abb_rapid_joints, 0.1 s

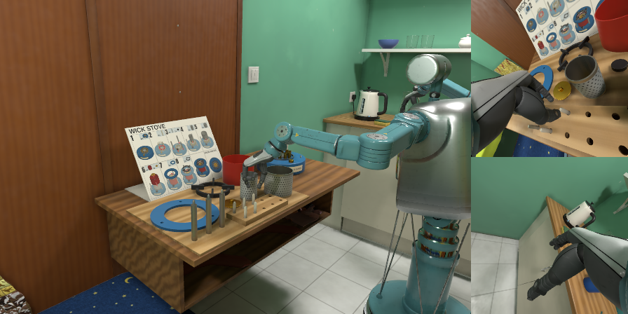R joints 114 97 -71 115 75 -91 42, 424 -521 249, 0 0 -100, 88 -48 0, 96, tips 15 -12 123, 21 106 124, 4 106 125. L joints 117 106 -101 95 64 -63 39, 399 681 101, 0 0 -100, -71 -70 0, 11, tips 15 -28 124, 15 -65 126, 6 -44 75. Torso joints 205. Base. Camera -422 1443 538, 74 -61 -29, -63 -78 2
T_ROB_R: MoveAbsJ [113.7,97.4,-70.8,115.0,75.3,-90.9,42.0], vmax, fine, tool0;
T_ROB_R: g_MoveTo 96.0;
T_ROB_R: Set_thumb [15.0,-12.0,123.1];
T_ROB_R: Set_index [21.2,105.6,124.3];
T_ROB_R: Set_middle [4.0,106.3,125.3];
T_ROB_L: MoveAbsJ [117.0,106.0,-101.1,94.8,64.4,-62.7,38.8], vmax, fine, tool0;
T_ROB_L: g_MoveTo 11.2;
T_ROB_L: Set_thumb [14.7,-28.2,124.4];
T_ROB_L: Set_index [15.4,-65.3,125.5];
T_ROB_L: Set_middle [6.1,-43.6,74.5];
Set_torso [205.5];
Set_base [0.0,0.0,0.0];

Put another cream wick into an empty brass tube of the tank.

T_ROB_L: MoveAbsJ [116.5,105.7,-102.3,94.8,63.3,-61.8,40.6], vmax, fine, tool0;
T_ROB_L: g_MoveTo 11.0;
T_ROB_L: Set_thumb [14.9,-28.7,124.4];
T_ROB_L: Set_index [15.3,-65.1,125.6];
T_ROB_L: Set_middle [6.0,-43.5,74.6];
Set_base [0.0,0.2,0.0];
